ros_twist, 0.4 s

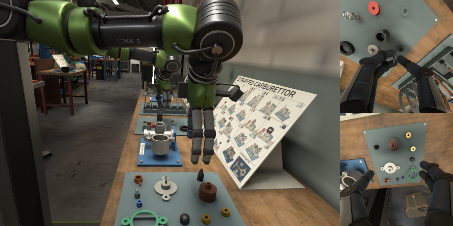R 481 -247 147, 0 0 -100, 0 -100 0, 99, tips 0 -59 145, 12 57 147, -12 57 147. L 430 336 73, 3 -4 -100, -53 85 -5, 1, tips 0 9 145, 12 -12 148, -12 -5 145. Base. Camera 388 -641 331, 8 96 -28, 100 -7 6

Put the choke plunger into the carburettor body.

right_twist: {linear: {x: 0.000, y: 0.000, z: 0.000}, angular: {x: 0.00, y: 0.00, z: 0.00}}
right_gripper: {position: 0.099}
right_thumb: {thumb_x: 0.000, thumb_y: 0.000, thumb_z: 0.000}
right_index: {index_x: 0.000, index_y: 0.000, index_z: 0.000}
right_middle: {middle_x: 0.000, middle_y: 0.000, middle_z: 0.000}
left_twist: {linear: {x: 0.008, y: -0.174, z: 0.046}, angular: {x: -0.25, y: -0.30, z: 1.64}}
left_gripper: {position: 0.000}
left_thumb: {thumb_x: 0.000, thumb_y: 0.003, thumb_z: 0.002}
left_index: {index_x: 0.000, index_y: 0.000, index_z: 0.000}
left_middle: {middle_x: 0.000, middle_y: 0.000, middle_z: 0.000}
cmd_vel: {linear: {x: 0.000, y: 0.000}, angular: {z: 0.000}}
